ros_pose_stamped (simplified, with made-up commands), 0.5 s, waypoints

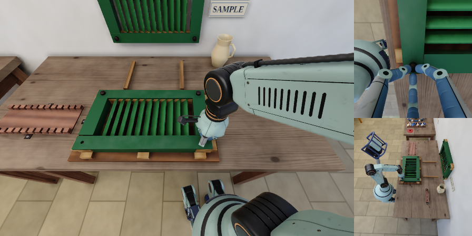R 228 55 85, 1 0 -100, 75 -66 1, 11, tips 0 -13 147, 13 7 147, -11 7 147. Base. Head -11 56. Camera 46 196 517, 55 -11 -83, -19 -98 0
pose: {position: {x: 0.2275, y: 0.0549, z: 0.0847}, orientation: {x: 0.912, y: 0.411, z: 0.002, w: 0.003}}
gripper: {position: 0.0112}
thumb: {thumb_x: 0.0000, thumb_y: -0.0131, thumb_z: 0.1467}
index: {index_x: 0.0127, index_y: 0.0071, index_z: 0.1470}
middle: {middle_x: -0.0115, middle_y: 0.0067, middle_z: 0.1468}
base: {forward: 0.0000, left: 0.0000, turn_left: 0.000}
head: {pan: -0.195, tilt: 0.981}

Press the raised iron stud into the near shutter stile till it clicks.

pose: {position: {x: 0.2275, y: 0.0549, z: 0.0847}, orientation: {x: 0.912, y: 0.411, z: 0.003, w: 0.009}}
gripper: {position: 0.0000}
thumb: {thumb_x: 0.0000, thumb_y: -0.0051, thumb_z: 0.1468}
index: {index_x: 0.0037, index_y: 0.0019, index_z: 0.1457}
middle: {middle_x: -0.0026, middle_y: 0.0016, middle_z: 0.1457}
base: {forward: 0.0003, left: 0.0003, turn_left: 0.000}
